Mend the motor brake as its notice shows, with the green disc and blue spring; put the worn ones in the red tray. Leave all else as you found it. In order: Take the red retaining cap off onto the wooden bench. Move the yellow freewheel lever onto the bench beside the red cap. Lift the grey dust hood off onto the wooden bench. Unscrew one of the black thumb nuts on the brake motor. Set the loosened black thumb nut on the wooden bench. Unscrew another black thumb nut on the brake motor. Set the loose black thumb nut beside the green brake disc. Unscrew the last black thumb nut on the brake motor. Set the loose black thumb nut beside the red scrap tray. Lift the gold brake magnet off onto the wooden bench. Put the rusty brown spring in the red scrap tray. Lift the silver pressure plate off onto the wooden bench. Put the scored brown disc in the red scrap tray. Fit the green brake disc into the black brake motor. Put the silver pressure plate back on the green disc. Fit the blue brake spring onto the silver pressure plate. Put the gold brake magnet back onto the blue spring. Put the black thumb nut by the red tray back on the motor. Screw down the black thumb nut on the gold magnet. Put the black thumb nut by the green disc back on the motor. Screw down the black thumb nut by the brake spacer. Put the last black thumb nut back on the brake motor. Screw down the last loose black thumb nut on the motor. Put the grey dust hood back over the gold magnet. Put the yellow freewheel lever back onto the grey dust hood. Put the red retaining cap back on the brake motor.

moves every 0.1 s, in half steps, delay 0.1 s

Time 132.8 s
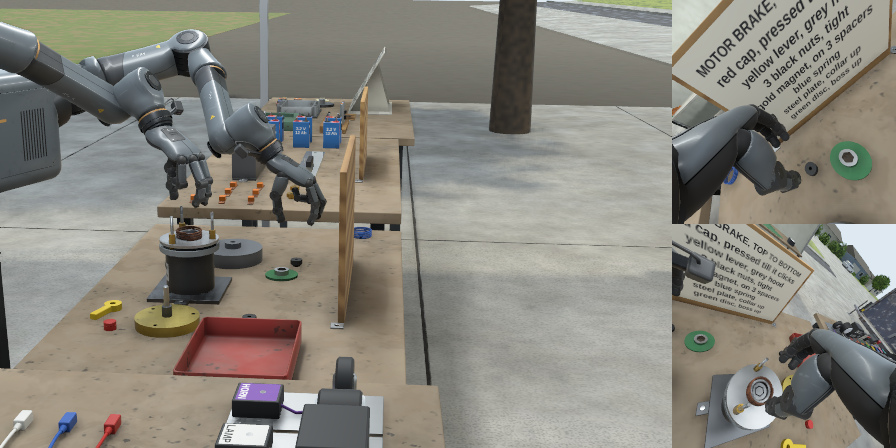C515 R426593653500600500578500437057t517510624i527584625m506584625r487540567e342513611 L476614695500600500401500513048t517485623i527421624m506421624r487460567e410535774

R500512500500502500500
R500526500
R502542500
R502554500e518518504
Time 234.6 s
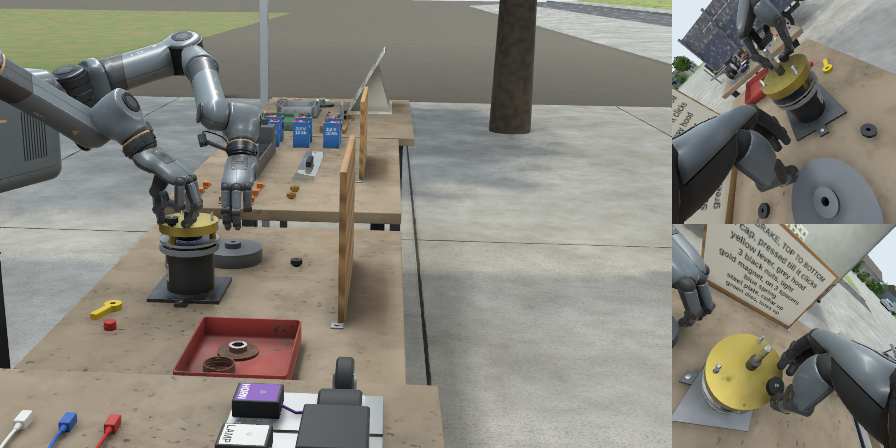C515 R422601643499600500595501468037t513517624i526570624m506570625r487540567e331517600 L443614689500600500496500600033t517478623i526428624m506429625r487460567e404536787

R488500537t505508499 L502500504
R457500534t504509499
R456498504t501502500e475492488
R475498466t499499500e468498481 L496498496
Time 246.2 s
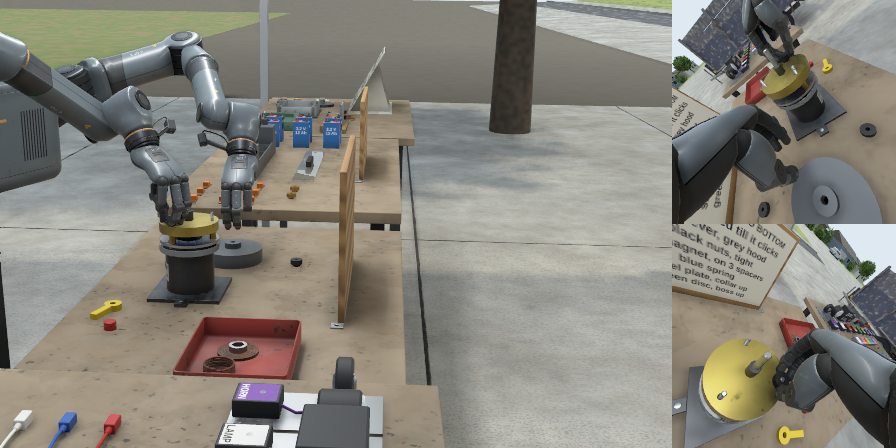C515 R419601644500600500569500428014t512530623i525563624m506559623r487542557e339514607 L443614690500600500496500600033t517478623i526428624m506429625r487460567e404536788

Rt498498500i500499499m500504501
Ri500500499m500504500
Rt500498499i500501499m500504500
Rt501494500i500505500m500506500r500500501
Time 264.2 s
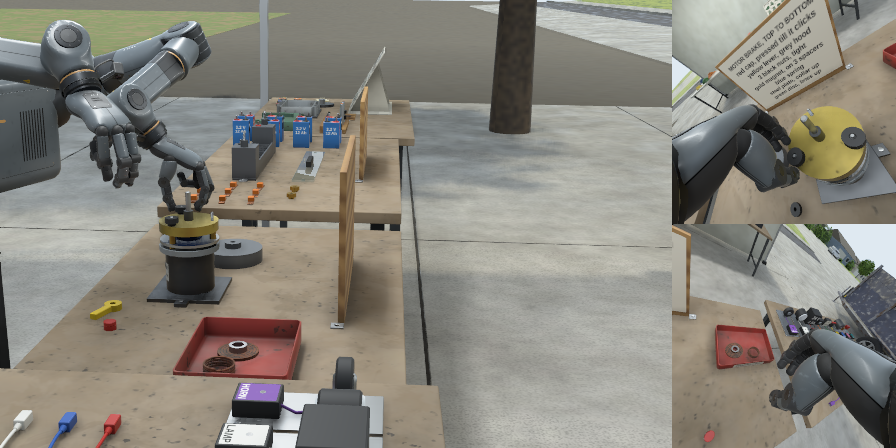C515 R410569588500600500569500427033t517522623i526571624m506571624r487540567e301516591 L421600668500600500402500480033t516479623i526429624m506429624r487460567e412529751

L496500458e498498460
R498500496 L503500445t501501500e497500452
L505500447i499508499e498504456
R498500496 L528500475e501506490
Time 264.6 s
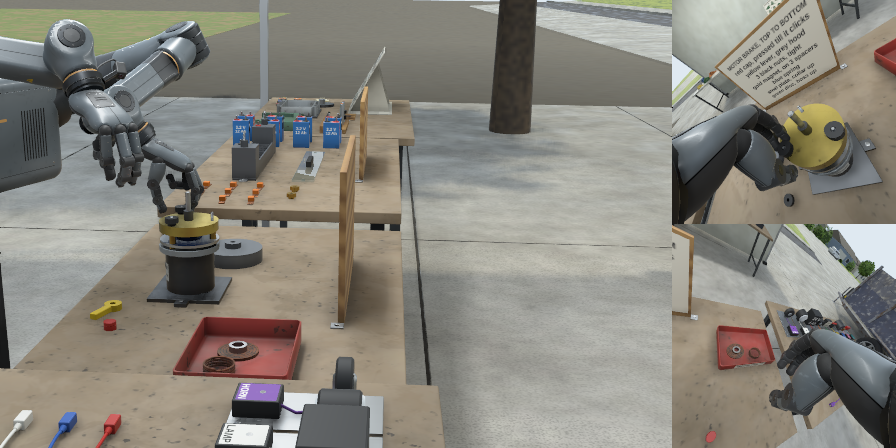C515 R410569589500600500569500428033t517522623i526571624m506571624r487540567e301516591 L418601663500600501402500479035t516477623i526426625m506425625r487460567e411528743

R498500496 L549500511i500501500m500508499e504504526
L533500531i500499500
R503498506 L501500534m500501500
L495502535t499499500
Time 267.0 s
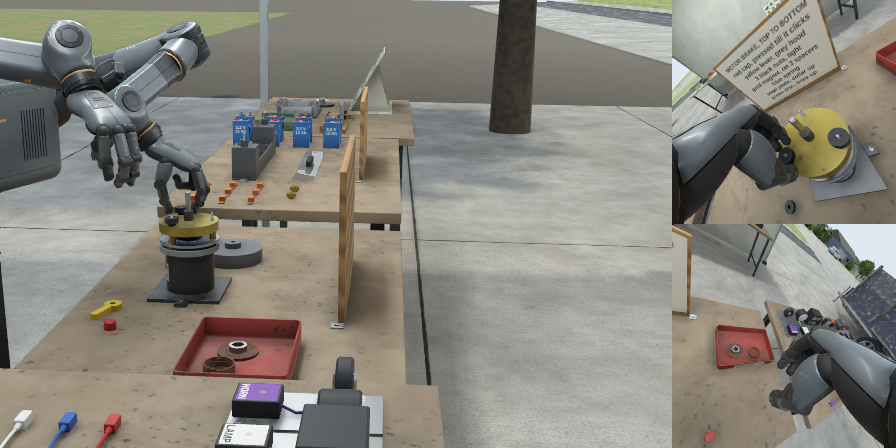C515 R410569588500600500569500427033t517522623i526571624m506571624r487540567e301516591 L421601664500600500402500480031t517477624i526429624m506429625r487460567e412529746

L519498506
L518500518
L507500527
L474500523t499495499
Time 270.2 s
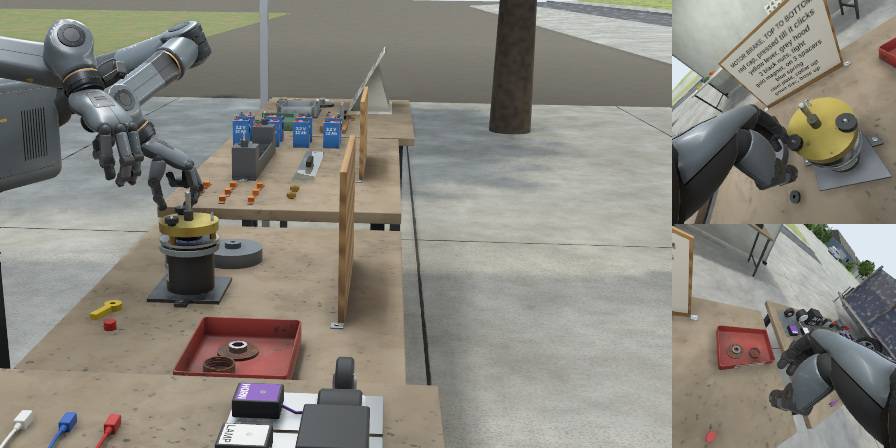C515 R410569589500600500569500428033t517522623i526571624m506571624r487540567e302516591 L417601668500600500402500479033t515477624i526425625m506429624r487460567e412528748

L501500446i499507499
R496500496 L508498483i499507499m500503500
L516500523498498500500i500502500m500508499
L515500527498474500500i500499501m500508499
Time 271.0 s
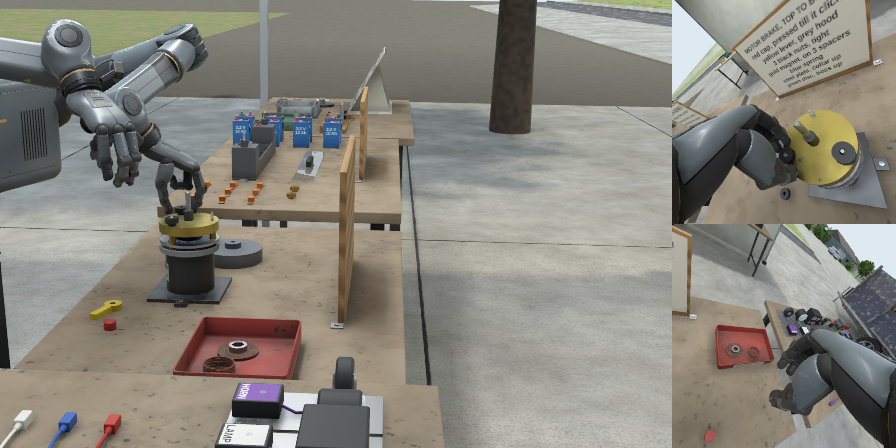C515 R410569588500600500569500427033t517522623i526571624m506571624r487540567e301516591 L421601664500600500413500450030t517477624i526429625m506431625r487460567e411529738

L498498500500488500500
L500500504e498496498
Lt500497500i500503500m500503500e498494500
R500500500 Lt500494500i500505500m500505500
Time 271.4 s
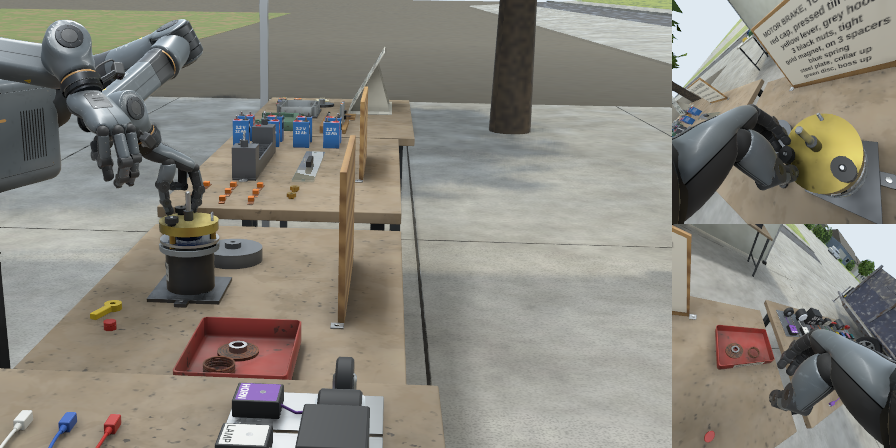C515 R410569588500600500569500427033t517522623i526571624m506571624r487540567e301516591 L421601664500600500423500436031t517477624i526429625m506429625r487460567e409527734

R498500498 Lm500505500
Lt500495500i500505500m500505500
Lt500495500i500505500m500505500
Lt500501500i500505500m500505500
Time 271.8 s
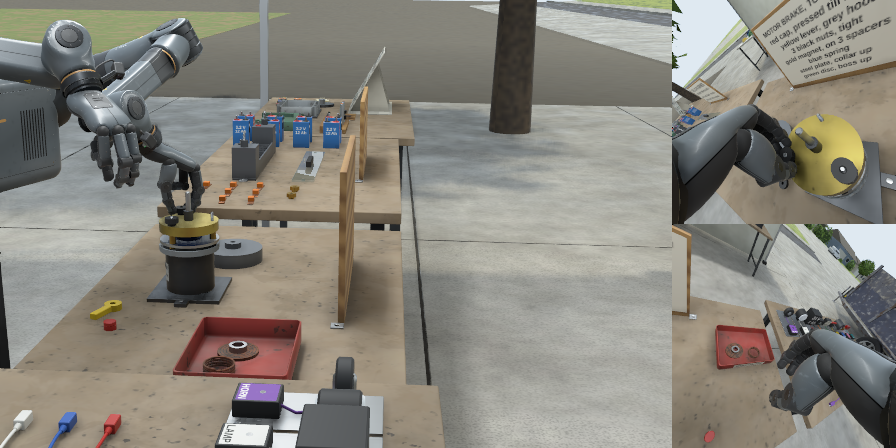C515 R410569588500600500569500427033t517522623i526571624m506571624r487540567e301516591 L421601664500600500423500436021t517472624i525434625m506434625r487460567e409526734

Li500501500m500505500
Lt501491498i500504499m500503499r500500499
R500500500 L498500500t502477493i499509497m500508496r500500497
Lt503472490i499512496m500510495
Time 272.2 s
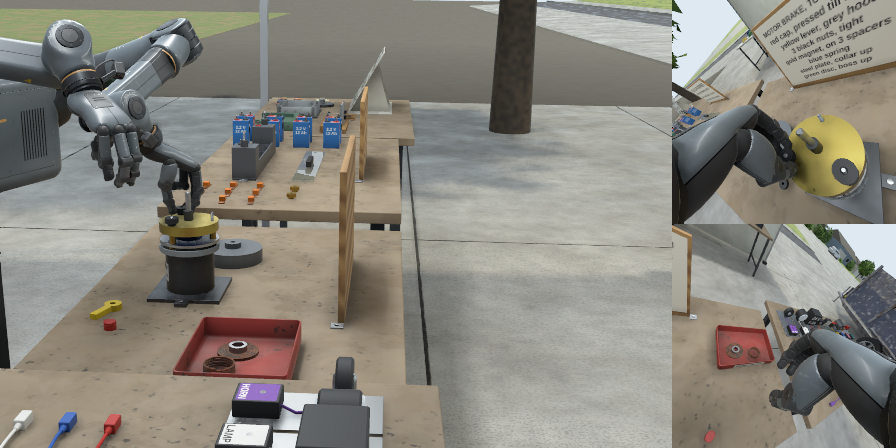C515 R410569588500600500569500428033t517522623i526571624m506571624r487540567e301516591 L421601664500600500423500436017t517472624i525436625m506438625r487460566e409526734

L500500500500506500500m500510495r500500497
L500500500500532500500t503475491i499513496m500511495r500500497
L500498502500560500500r500500497
L500498500500574500500t502472489i499515494m500512494r500500497
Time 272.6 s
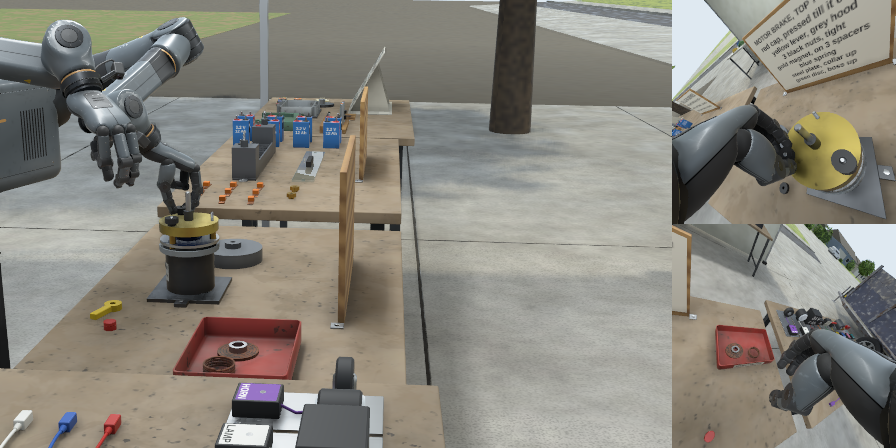C515 R410569588500600500569500428033t517522623i526571624m506571624r487540567e301516591 L421601664500600501413500450015t518469623i525436625m506438624r487460562e410526736

L502500500500576500500t501469487i499517494m500513494r500500497e502490564
L502498500498576500500t501466485i498519493m500514493
L500498500500572500500r500499497
L502498498500544500500
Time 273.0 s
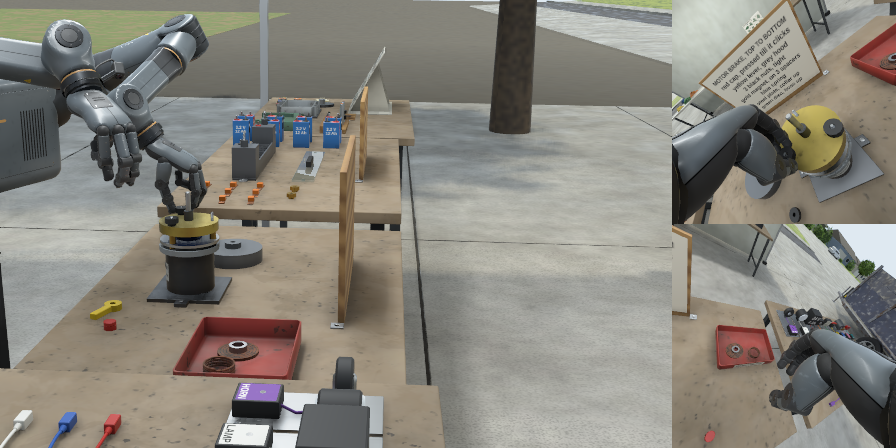C515 R410569588500600500569500428033t517522623i526571624m506571624r487540567e301516591 L421601664500600501400500505014t518469624i525436625m506440624r487459559e410525750

L502498496498516500500
Lm500511495r500499499
hold
Lt500474490i499516495m500508496
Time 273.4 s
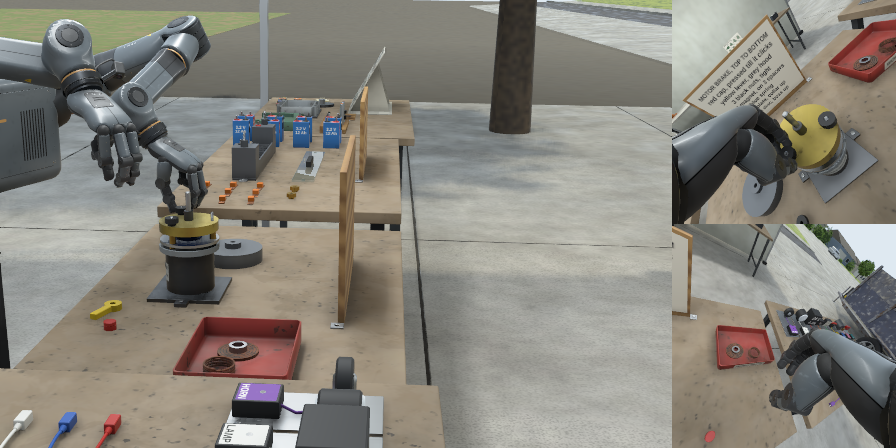C515 R410569588500600500569500428033t517522623i526571624m506571624r487540567e301516591 L421601665500600500402500518014t519469623i525435625m506441624r487458557e411526756

Lt500491498i500505499m500503499
Lt500501500i500499500m500499500r500501500
Lt500501500i500499500
Lt499501500i500498500m500498500
Lt499501500i500498500m500497500
Lt499505499i500495499m500493499r500500502
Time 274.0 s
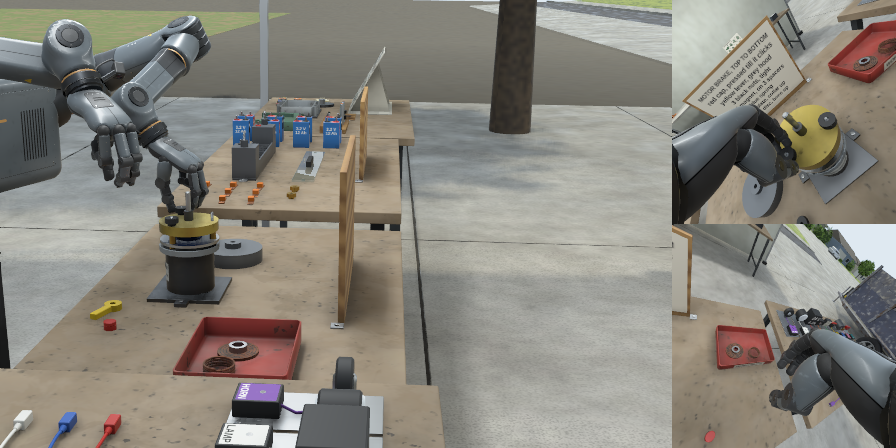C515 R410569588500600500569500428033t517522623i526571624m506571624r487540567e301516591 L421601664500600500402500519020t519472624i525433625m506439624r487459557e411526756

Lt499507499i500495499m500490499r500501505
Lt499506500i500497500m500489500r500502506
Lt499502500i500499500m500495501r500501506
L500500500500494500500r500500505
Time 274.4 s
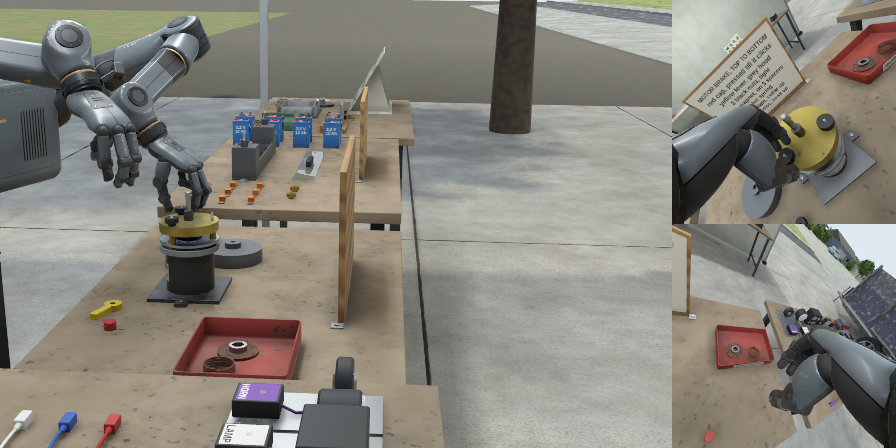C515 R410569588500600500569500427033t517522623i526571624m506571624r487540567e301516591 L421601664500600500402500519034t518479624i526428625m506428624r487460562e411526756

R500500502 L500500502500466500500t499499500m500502501
L500500500500438500500e498492442
R500500498 L498500498500428500500r500500501
L498500498502424500500
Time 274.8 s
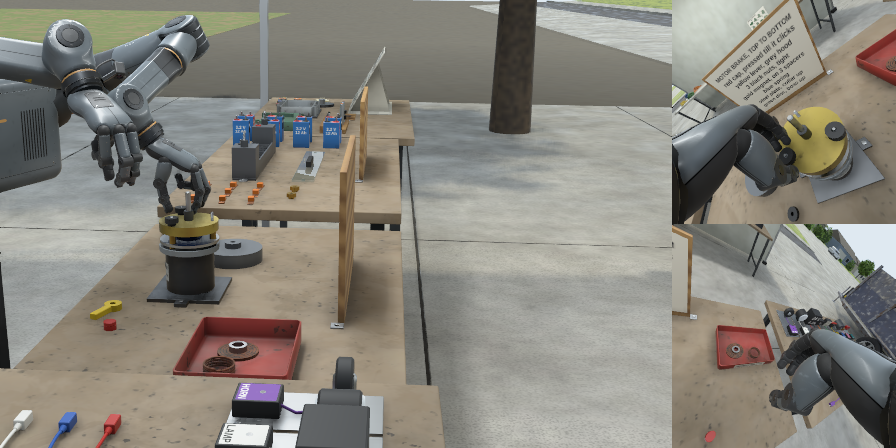C515 R410569588500600500569500427033t517522623i526571624m506571624r487540567e301516591 L421601664500600499401500487032t517478624i526429625m506429625r487460566e411525749

L500500500502424500500
L500502502500430500500e493506444
L500502500500456500500
L500500500
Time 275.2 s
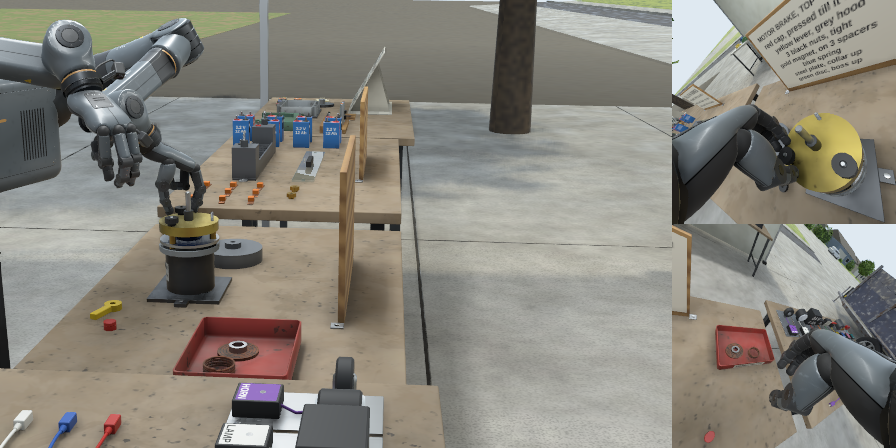C515 R410569588500600500569500427033t517522623i526571624m506571624r487540567e301516591 L421601664500600500421500438032t517478624i526429625m506429625r487460566e410526736

hold
L500498502t500497500i500502500m500503500
Lt500495500i500505500m500505500
Lt500495500m500506500
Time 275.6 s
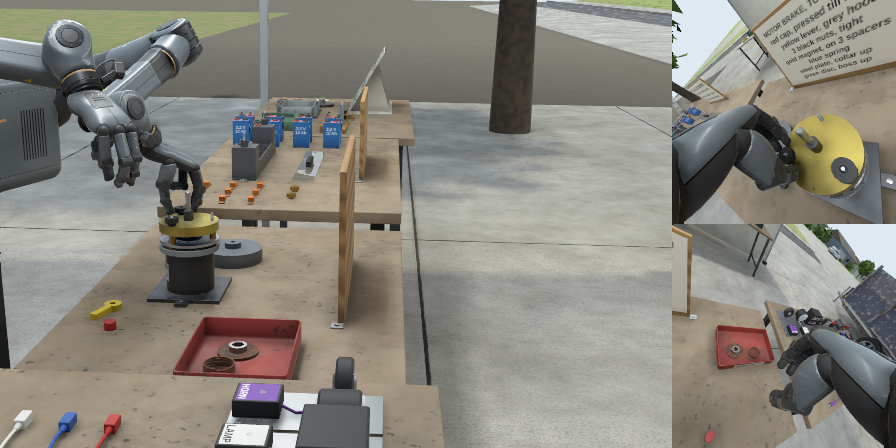C515 R410569588500600500569500428033t517522623i526571624m506571624r487540567e301516591 L421601664500600500423500436030t517477624i526430625m506431625r487460566e409527734

Lt500495500i500505500m500506500
Lt500496500i500505500m500506500
Lt500496500i500505500m500506500
Lt500495498i500502499m500503498
Lt502482494i499508497m500508495r500500498
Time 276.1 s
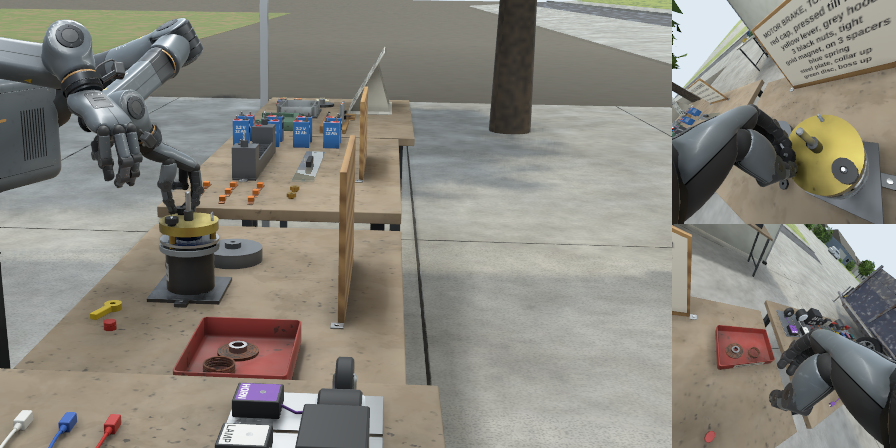C515 R410569588500600500569500428033t517522623i526571624m506571624r487540567e301516591 L421601664501600500423501436019t517472624i525436625m506438626r487460566e409527734

Lt503470488i499514495m500513493r500500497
Lt504467486i499516494m500515493
L500498500500506500500i499516494m500515493r500500497
L500498500500532500500i499517494r500500497
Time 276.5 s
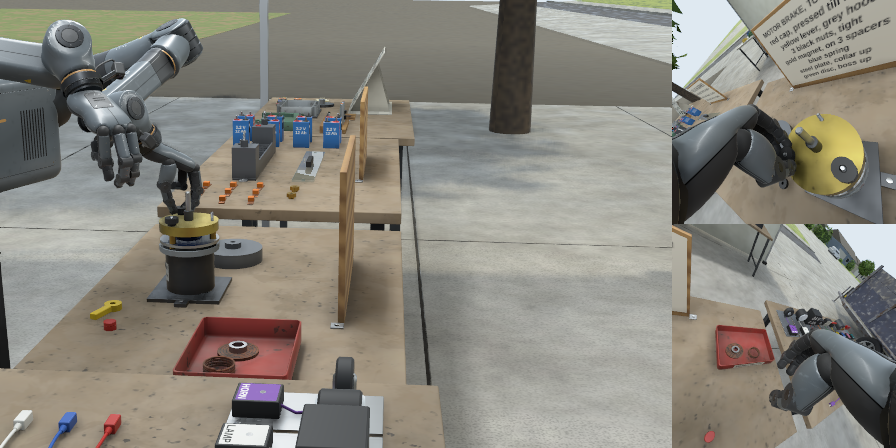C515 R410569588500600500569500428033t517522623i526571624m506571624r487540567e301516591 L421601664500600500422501437015t517469623i525436624m506438624r487460564e409527734

L500498500500560500500
L502498500500574500500m500515493r500500497e506492560
L502498500500578500500
L502498498498578500500
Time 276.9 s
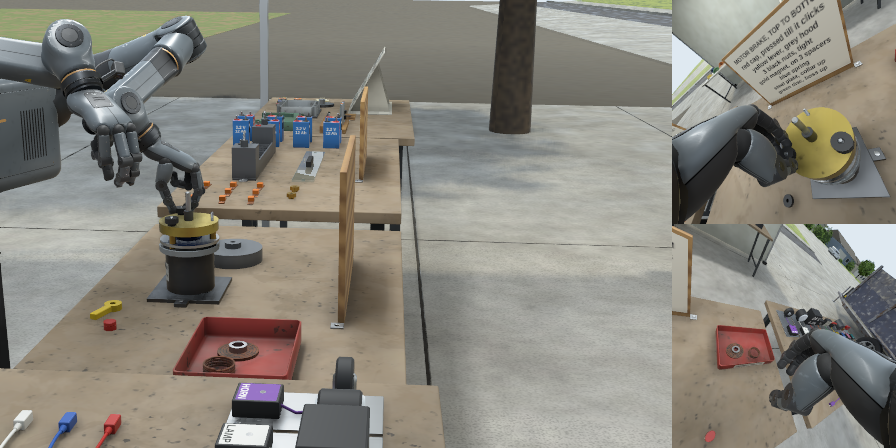C515 R410569588500600500569500428033t517522623i526571624m506571624r487540567e301516591 L421601664500600501403500476014t521469623i525436624m506441623r487460560e410526743

L502498496498572500500t497469487m500512495r500499498e501500568
L500498496500546500500
L500498496
Lt494470486i499518493r500499499
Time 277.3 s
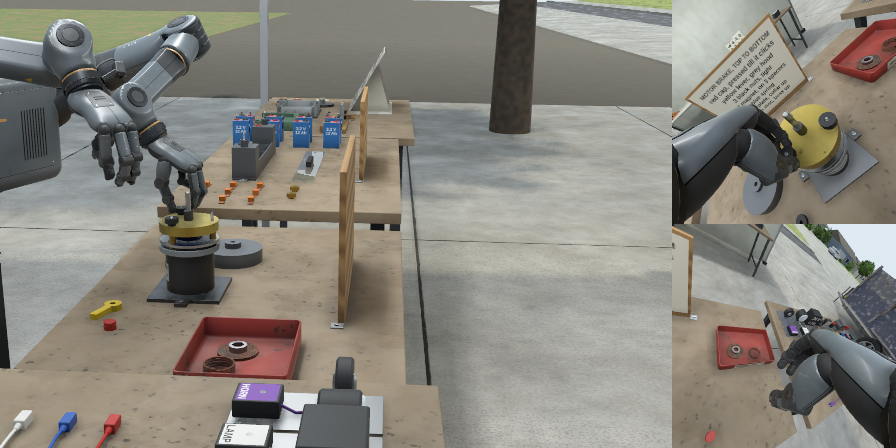C515 R410569589500600500569500428033t517522623i526571624m506571624r487540567e301516591 L421601665500600501401500517013t523468623i525436624m506442624r487459558e411526755

hold
Lt494477491i499514496m500508496
Lt498492498i500505499m500503499
Lt500501500i500499500m500499500r500501501
Lt500501500i500499500m500499500
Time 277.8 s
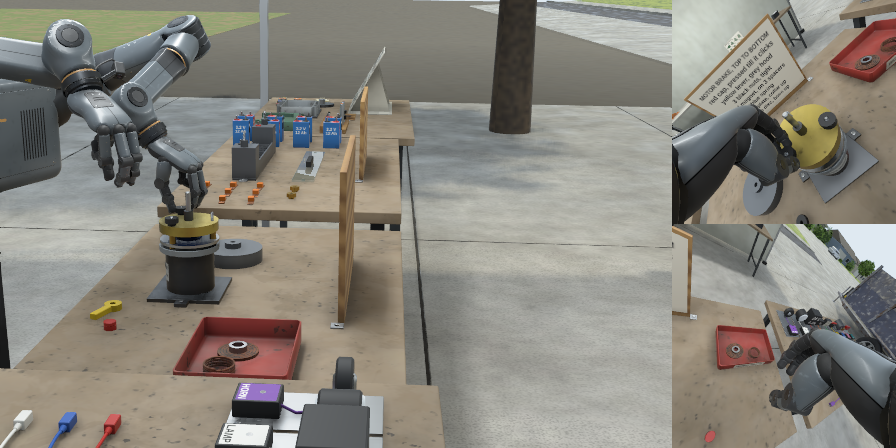C515 R410569588500600500569500428033t517522623i526571624m506571624r487540567e301516591 L421601665500600501401500517014t523469623i525435625m506441624r487458557e411526755

Lt500501500i500498500m500498500
Lt499502500i500498500m500498500
Lt498505500i501495500m500492500r500500501
Lt495508500i501494500m500488500r500501504
Lt495506500i500497500m500488500r500501506
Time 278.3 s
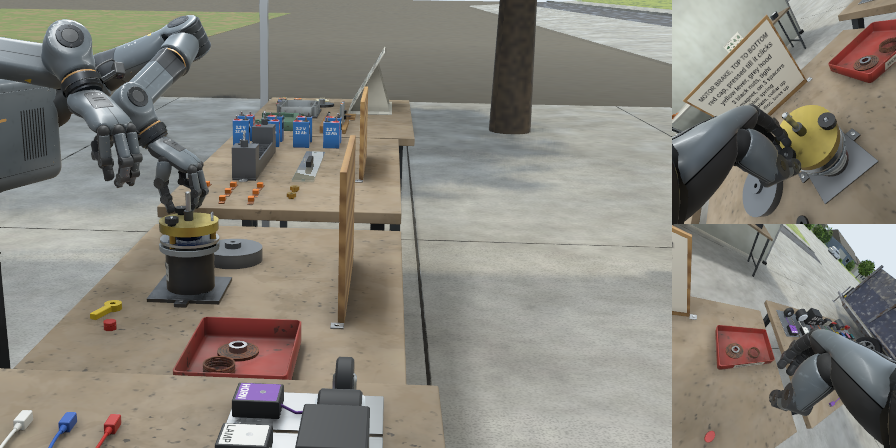C515 R410569588500600500569500427033t517522623i526571624m506571624r487540567e301516591 L421601664500600501402500518021t523473623i525432625m506437624r487459558e411526755

Lt495503500i500499500m500495500r500501506
Lr500500505
Lm500502500
hold
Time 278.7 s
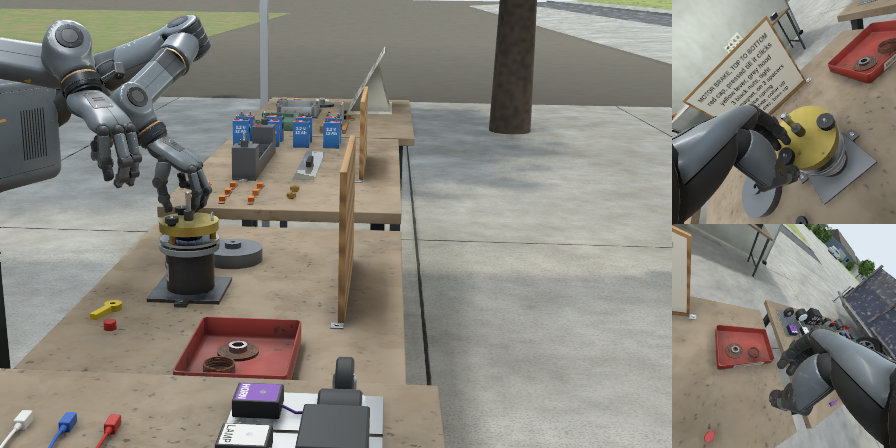C515 R410569588500600500569500427033t517522623i526571624m506571624r487540567e301516591 L421601664500600500402500518034t518478623i526428625m506427624r487460565e411526755

hold
L500486500
L500470500
L500446500
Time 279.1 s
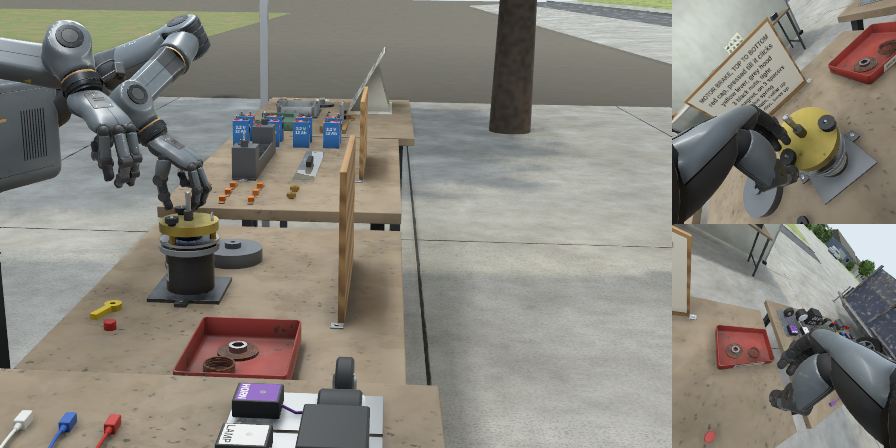C515 R410569588500600500569500427033t517522623i526571624m506571624r487540567e301516591 L421599664500600500402500518033t517478623i526428625m506429624r487460566e411525756

L500430502500502500500
L507440509500512500500
L516462517500522500500e486490546
L524486522500532500500e489502553
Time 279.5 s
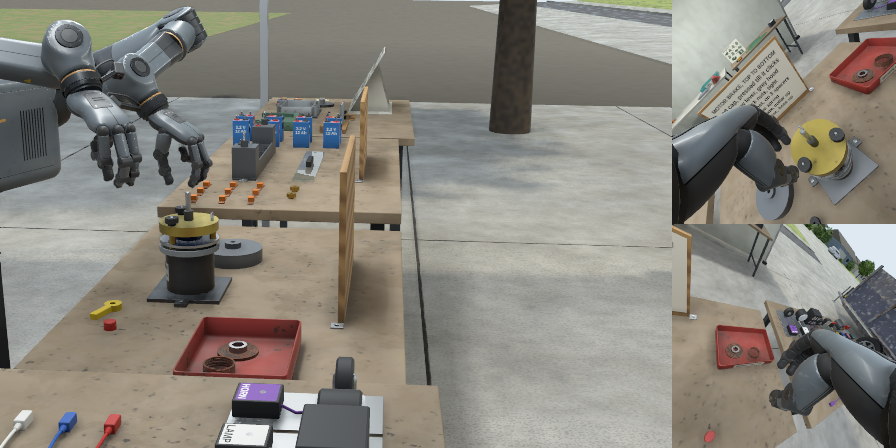C515 R410569588500600500569500428033t517522623i526571624m506571624r487540567e301516591 L422586665500600500403500524033t517478623i526428625m506429624r487460566e408521760

L527506526500536500500e491514557
L527514528500536500500
L525514526500536500500
L524512524500538500500
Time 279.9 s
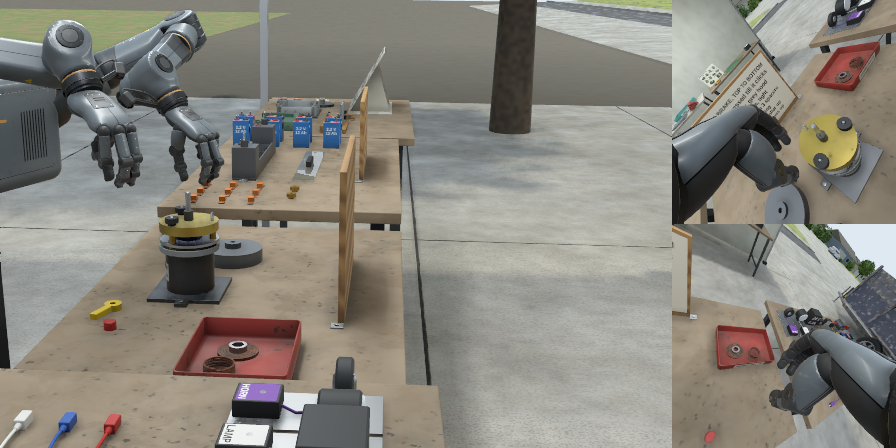C515 R410569588500600500569500428033t517522623i526571624m506571624r487540567e301516591 L428587670500600500413500549033t517478623i526428625m506429624r487460566e406523772

L524514524500538500500
L522514524500536500500
L518514524500536500500
L516512523500538500500
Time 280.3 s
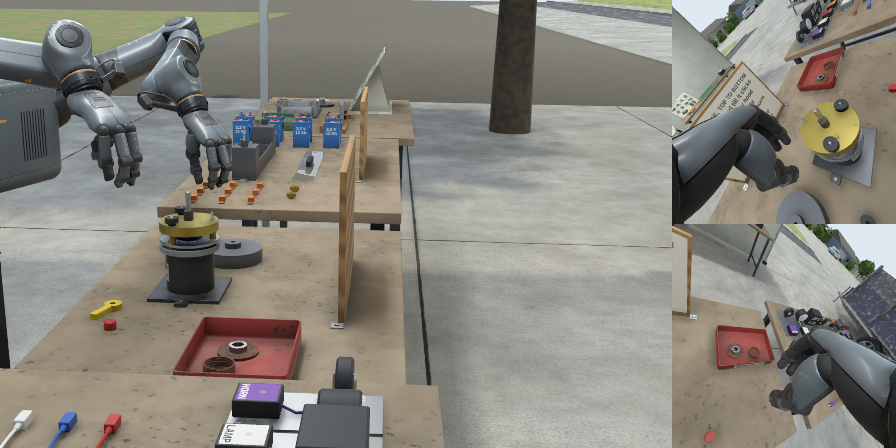C515 R410569588500600500569500428033t517522623i526571624m506571624r487540567e301516591 L433590676500600500431500572033t517478623i526428625m506429624r487460566e404527782

L516512521500538500500
L514512519500536500500e490500517
L510512517500536500500
L508512517500538500500
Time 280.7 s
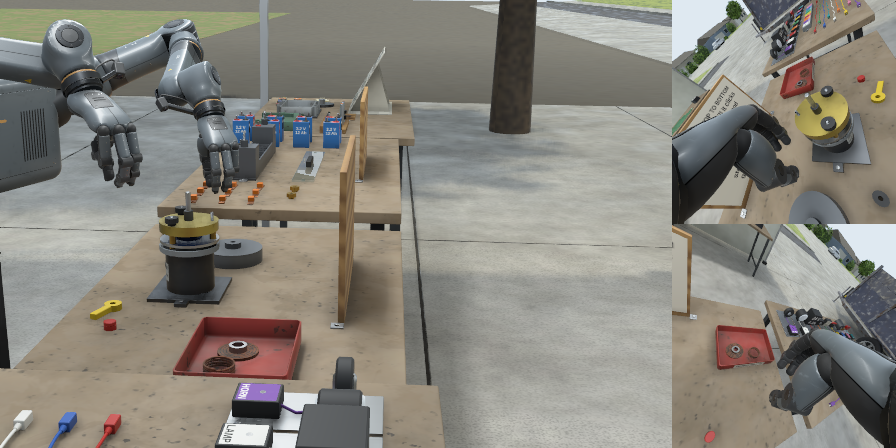C515 R410569588500600500569500428033t517522623i526571624m506571624r487540567e301516591 L436593680500600500454500589033t517478623i526428625m506429624r487460566e401529788

L506514516500538500500
L506512516500538498500
L504512516502538498500
L499514514502538500500
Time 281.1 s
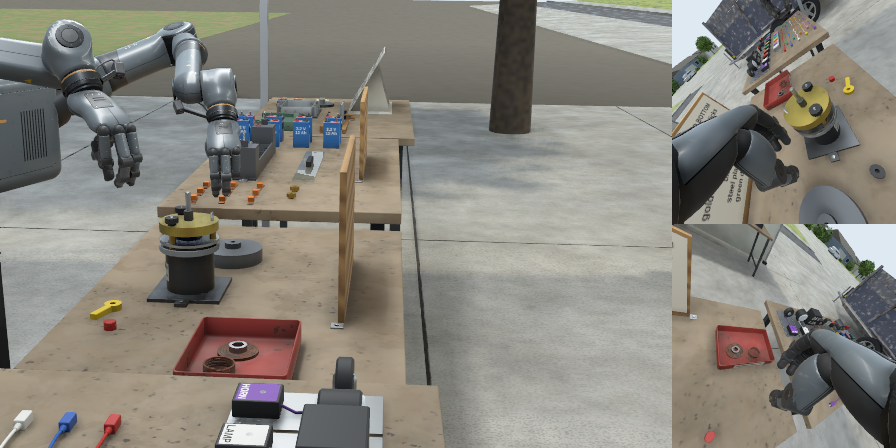C515 R410569588500600500569500428033t517522623i526571624m506571624r487540567e301516591 L437596683500600499481501598033t517478623i526428625m506429624r487460566e401530789

L497514512500538500500
L497512510500538500500
L493512511502536500500
L491514509502536500500
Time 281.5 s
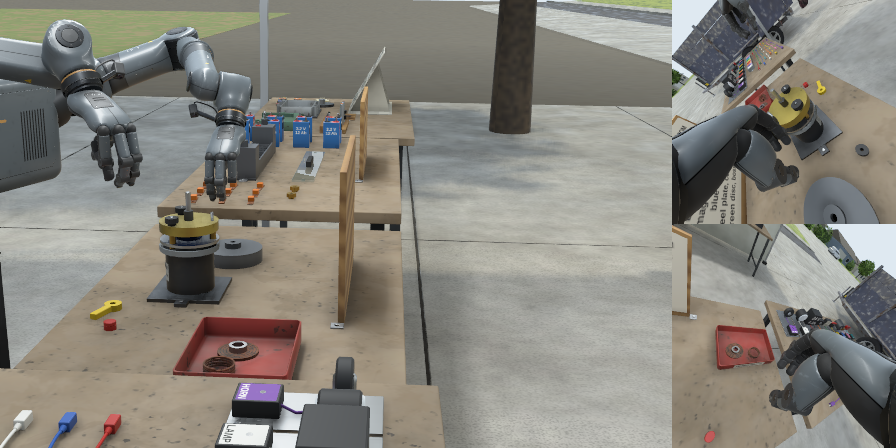C515 R410569588500600500569500428033t517522623i526571624m506571624r487540567e301516591 L437599686500600500510500600033t517478623i526428625m506429624r487460566e402533789

L489514509500538500500e511508487
L487512507500538500500
L487512507502538500500
L487514507502538500500
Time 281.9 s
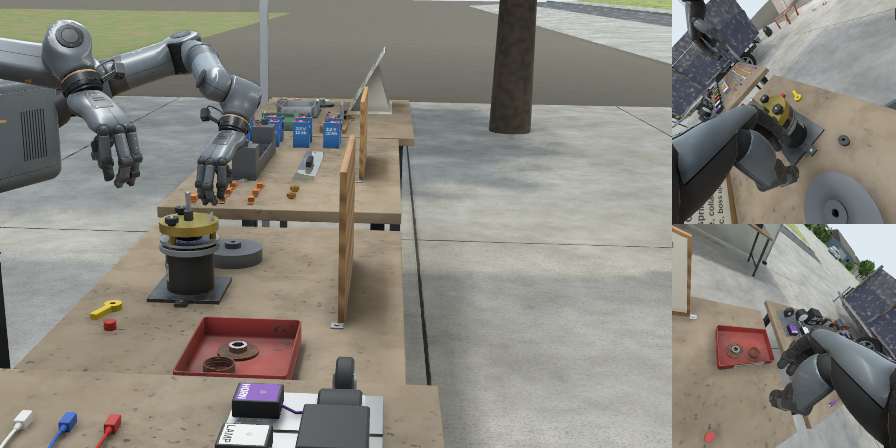C515 R410569588500600500569500428033t517522623i526571624m506571624r487540567e301516591 L434601688500600500534500594033t517478623i526428625m506429624r487460566e404535786

L484514506500536500500
L482512506500536500500
L482512506500538500500
L478514502500538500500
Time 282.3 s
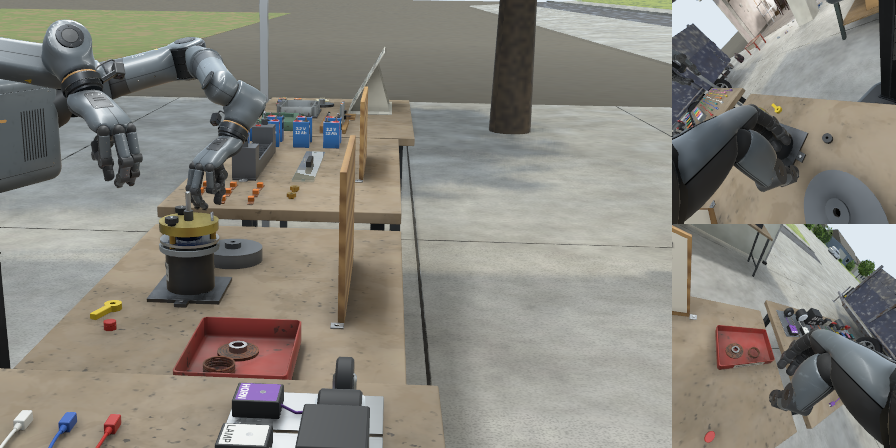C515 R410569588500600500569500428033t517522623i526571624m506571624r487540567e301516591 L430604689501600500562500578033t517478623i526428625m506429624r487460566e407539783

L474516500502536502500e512506479
L470522499502536502500e512504477
L463526495500536500500
L461528496500536500500
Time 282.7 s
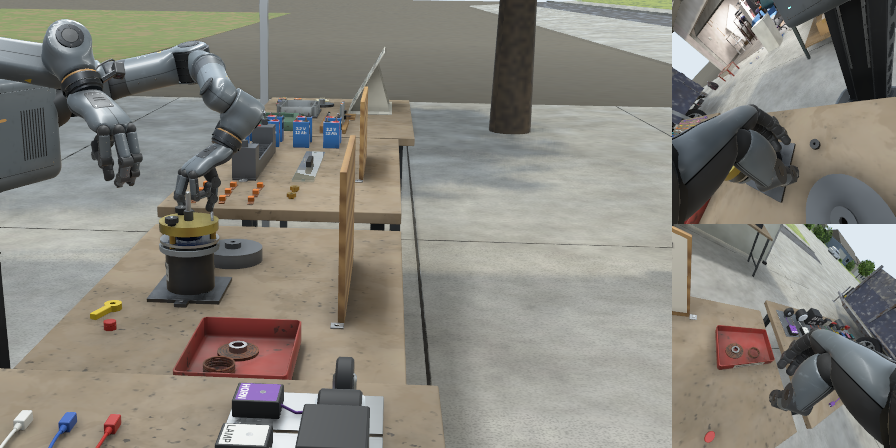C515 R410569588500600500569500427033t517522623i526571624m506571624r487540567e301516591 L424609689500600500582500557033t517478623i526428625m506429624r487460566e410541779

L463526495500538500500
L463528495500538500500
L461530496500536500500
L463534495502534500500
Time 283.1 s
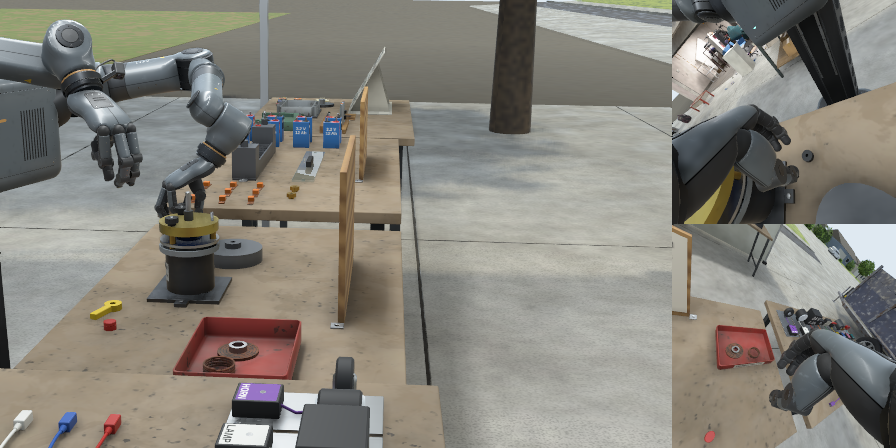C515 R410569588500600500569500428033t517522623i526571624m506571624r487540567e301516591 L416615688500600500595500532033t517478623i526428625m506429624r487460566e412544774

L469540495502530500500e509510471
L480538498500520500500e506512481
L492528499e503512492
L498516500
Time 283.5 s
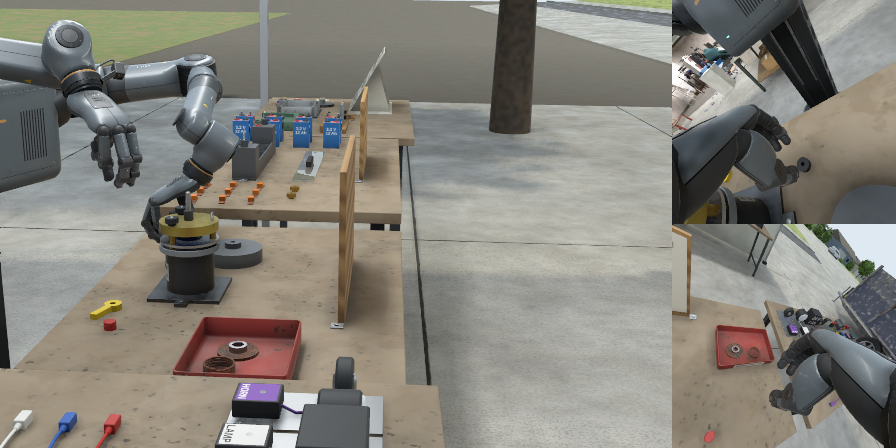C515 R410569588500600500569500427033t517522623i526571624m506571624r487540567e301516591 L410623688500600500599500513033t517478623i526428625m506429624r487460566e414548768

hold
hold
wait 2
L500510500
L500520500
